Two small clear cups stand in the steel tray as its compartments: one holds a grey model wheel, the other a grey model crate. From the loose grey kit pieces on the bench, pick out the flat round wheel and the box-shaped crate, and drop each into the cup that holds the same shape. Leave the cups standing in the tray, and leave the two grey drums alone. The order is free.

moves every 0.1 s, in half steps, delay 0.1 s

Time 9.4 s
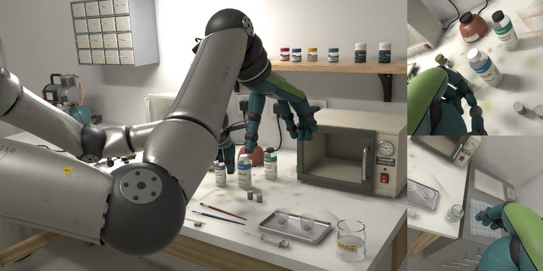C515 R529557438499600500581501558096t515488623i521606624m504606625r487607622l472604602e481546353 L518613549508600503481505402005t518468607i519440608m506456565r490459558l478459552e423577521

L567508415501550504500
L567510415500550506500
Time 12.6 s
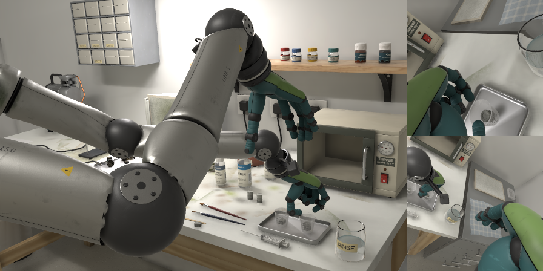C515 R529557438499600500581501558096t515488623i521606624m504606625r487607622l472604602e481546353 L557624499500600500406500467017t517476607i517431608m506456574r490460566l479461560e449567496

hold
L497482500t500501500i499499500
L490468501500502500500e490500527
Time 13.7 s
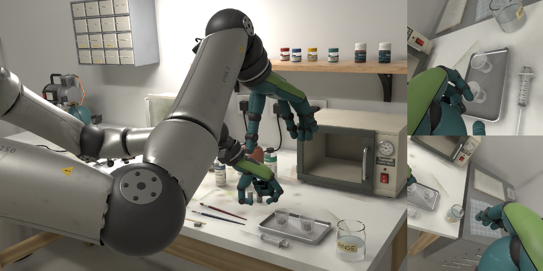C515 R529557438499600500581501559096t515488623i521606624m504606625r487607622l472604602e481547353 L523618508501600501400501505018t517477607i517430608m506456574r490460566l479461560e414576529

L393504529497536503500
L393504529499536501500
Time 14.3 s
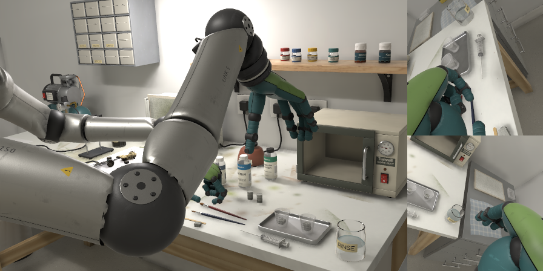C515 R529557438499600500581501559096t515488623i521606624m504606625r487607622l472604602e481547353 L492620516501600501408501540018t517477607i517430608m506456574r490460566l479461560e387566545

L493524501499502501500
hold
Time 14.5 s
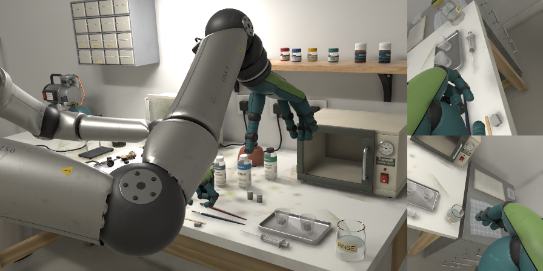C515 R529557438499600500581501558096t515488623i521606624m504606625r487607622l472604602e481546353 L490623516500600501409500541018t517477607i517430608m506456574r490460566l479461560e387566545

hold
hold
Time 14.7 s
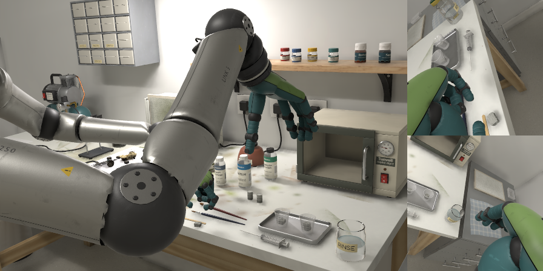C515 R529557438499600500581501558096t515488623i521606624m504606625r487607622l472604602e481546353 L490623516500600500409500542018t517477607i517430608m506456574r490460566l479461560e387566545

L499516501
L496532501
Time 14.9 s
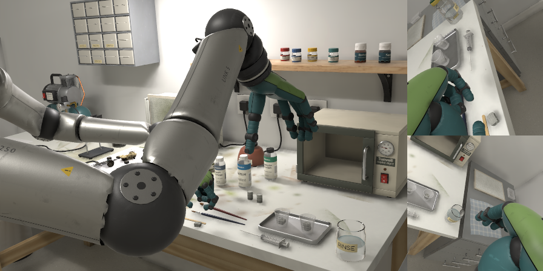C515 R529557438499600500581501558096t515488623i521606624m504606625r487607622l472604602e481546353 L490624517500600500409500542018t517477607i517430608m506456574r490460566l479461560e387567544

L494544500
L497546500
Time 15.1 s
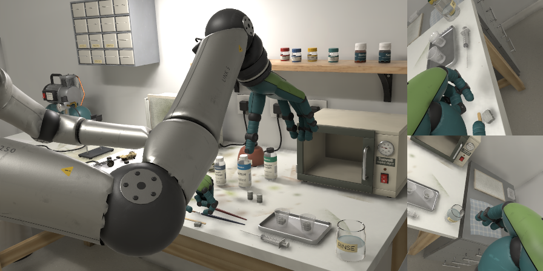C515 R529557438499600500581501558096t515488623i521606624m504606625r487607622l472604602e481546353 L489629517500600500409500542018t517477607i517430608m506456574r490460566l479461560e386568544

L497542500
L499530501
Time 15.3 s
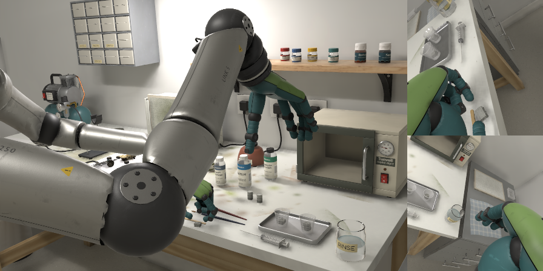C515 R529557438499600500581501558096t515488623i521606624m504606625r487607622l472604602e481546353 L489634517500600500409500542018t517477607i517430608m506456574r490460566l479461560e387570542

L499516501
hold
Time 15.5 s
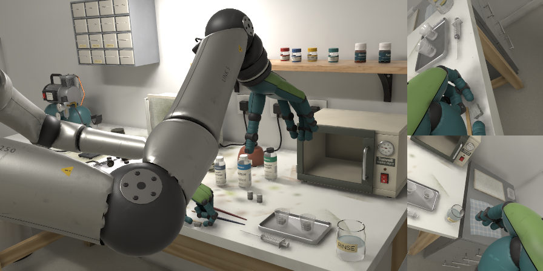C515 R529557438499600500581501558096t515488623i521606624m504606625r487607622l472604602e481546353 L489636517500600500409500542018t517477607i517430608m506456574r490460566l479461560e387571542

hold
Lt500497500i500503500
Lt501495500i501505500
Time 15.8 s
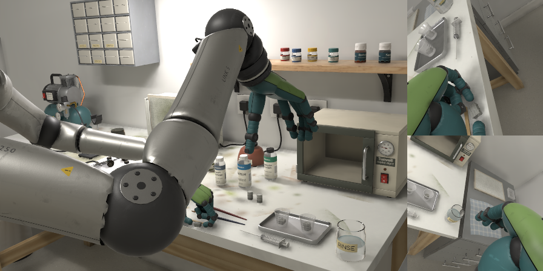C515 R529557438499600500581501558096t515488623i521606624m504606625r487607622l472604602e481546353 L489636517500600500409500541017t517476607i517430608m506456574r490460566l479461560e387571542

Li501505500
Li500505500
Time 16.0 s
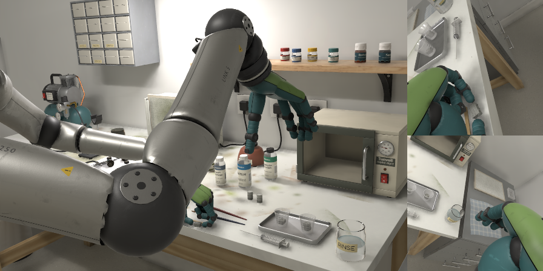C515 R529557438499600500581501558096t515488623i521606624m504606625r487607622l472604602e481546353 L489636517500600500409500541012t518473607i518434608m506456574r490460566l479461560e387571542

Lt500498500i501505500
Li501505500
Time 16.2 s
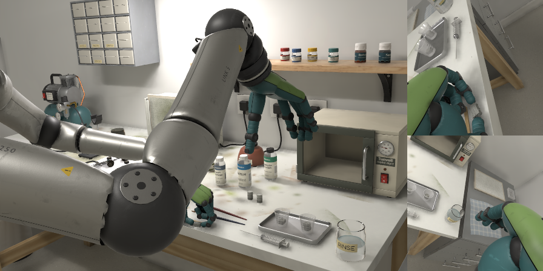C515 R529557438499600500581501558096t515488623i521606624m504606625r487607622l472604602e481546353 L489636517500600500409500541009t518471607i518437608m506456574r490460566l479461560e387571542

Lt500497500i501506500
Lt500497500i500505500
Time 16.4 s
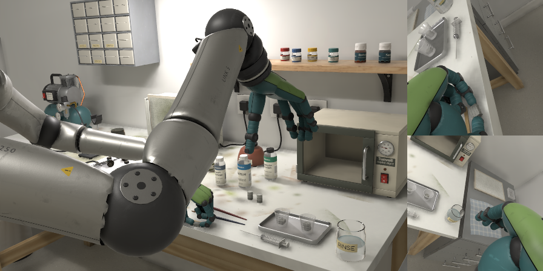C515 R529557438499600500581501558096t515488623i521606624m504606625r487607622l472604602e481546353 L489636517500600500409500541007t518470607i518440608m506456574r490460566l479461560e387571542

Lt500500499i500501499
Lt500497498i500503498m500500498r500500498l500499498
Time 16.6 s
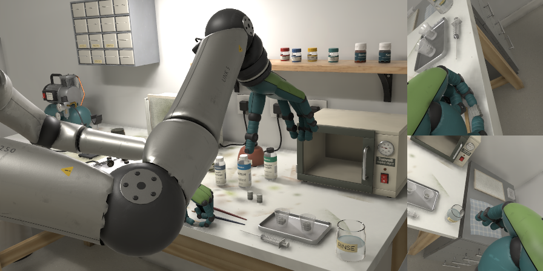C515 R529557438499600500581501558096t515488623i521606624m504606625r487607622l472604602e481546353 L489636517500600500409500541007t517470607i518441609m506456574r490460566l479461560e387571542

Li500503497m500500497r500500497l501500497
Lt501496498i501505498m500500497l501500497
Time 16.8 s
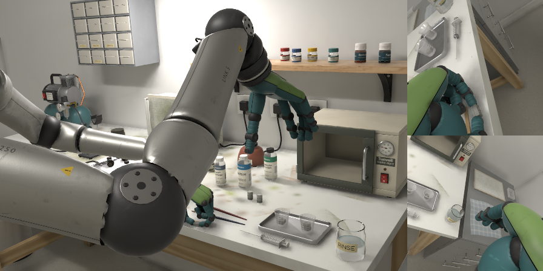C515 R529557438499600500581501558096t515488623i521606624m504606625r487607622l472604602e481546353 L489636517500600500409500541006t518469606i518440608m506456572r490460564l479461558e387571542

Lm500500497r500500497l501500498
Lm500500497r500500497l500500498
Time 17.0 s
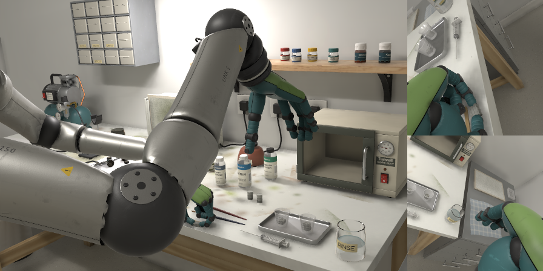C515 R529557438499600500581501558096t515488623i521606624m504606625r487607622l472604602e481546353 L489636517500600500409500541005t518469606i518440608m506456570r490460563l479461556e387571542

Lt500497499m500500497l500500498
L501498499m500500497r500500497l500500498
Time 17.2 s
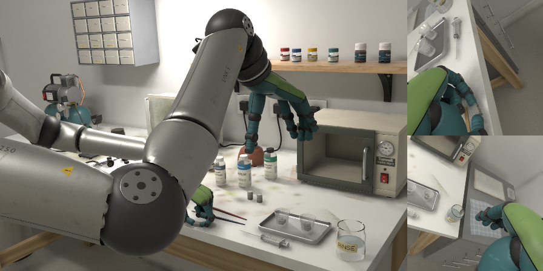C515 R529557438499600500581501558096t515488623i521606624m504606625r487607622l472604602e481546353 L489636517500600500409500541005t518468607i518440608m506456568r490460561l479461555e387571542

L501484499
L503466500t499497498m500500497r500499498l500499498
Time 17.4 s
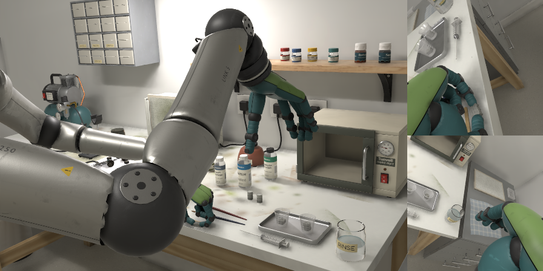C515 R529557438499600500581501558096t515488623i521606624m504606625r487607622l472604602e481546353 L489635517500600500409500541005t518468607i518440608m506456567r490460559l479461554e387571542

L513444501500496500500
L528430497500492500500
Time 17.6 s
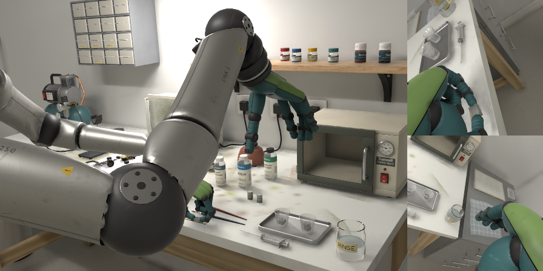C515 R529557438499600500581501558096t515488623i521606624m504606625r487607622l472604602e481546353 L490629517500600500409500540005t518468607i518440609m506456565r490459558l478460553e387569543

L558438493500482500500m500499499r500499499l500499499e547498496
L582458488500474500500
